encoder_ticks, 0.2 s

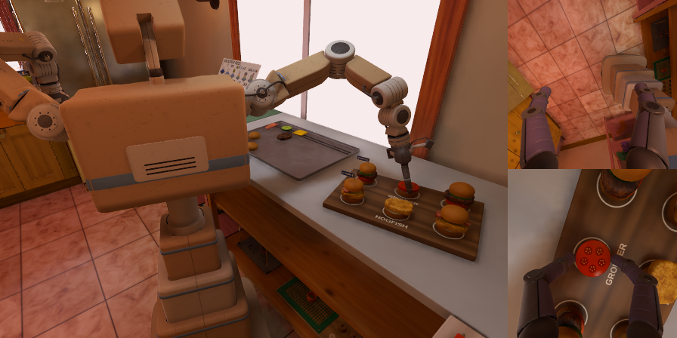R joints 149 68 57 97 52 1 -51, -174 -714 56, -20 -28 -94, -82 58 0, 54, tips 0 -34 146, 0 36 146. L joints -23 136 38 115 -73 38 -125, 330 369 210, 0 0 -100, 0 -100 0, 126, tips 0 75 146, 0 -74 147. Torso joints 481. Base. Camera -811 -58 572, 85 -20 -49, -26 -97 -5
3749,2821,2695,3147,2644,2056,1469,54,0,-34,146,0,36,146,1787,3598,2475,3353,1213,2485,631,126,0,75,146,0,-74,147,481,0,0,2048

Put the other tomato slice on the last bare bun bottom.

3746,2805,2674,3155,2668,2068,1462,69,0,-43,146,0,44,146,1787,3598,2474,3353,1213,2485,630,126,0,75,146,0,-74,147,481,0,0,2048
